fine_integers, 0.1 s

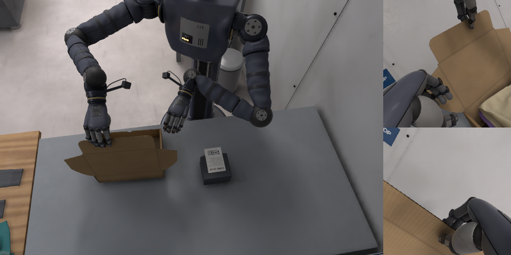R 667 -106 340, 38 20 -90, 80 42 43, 0, tips 15 40 125, 23 52 124, 4 52 125, -12 53 121, -27 55 109. L 473 30 222, 55 -11 -83, -83 -11 -54, 23, tips 15 -28 125, 21 -66 125, 4 -66 125, -13 -66 121, -27 -68 109. Base. Camera 965 296 1196, -47 -16 -87, -36 93 3
66710,-10629,33994,14738,24503,5590,0,1523,3959,12453,2288,5188,12438,402,5172,12543,-1207,5285,12140,-2690,5523,10944,47322,2957,22227,-20071,18685,-7209,2317,1506,-2782,12454,2071,-6609,12518,403,-6588,12516,-1272,-6592,12136,-2747,-6846,10916,0,0,0

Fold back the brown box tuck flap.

66324,-10827,33425,14616,24036,6323,0,2119,7253,10757,1939,3567,11608,490,4043,11927,-1193,4858,11950,-2499,5183,10750,47369,2956,22222,-20073,18686,-7207,2315,1494,-2733,12411,2073,-6616,12555,401,-6657,12544,-1270,-6598,12134,-2812,-6848,10985,0,0,-4
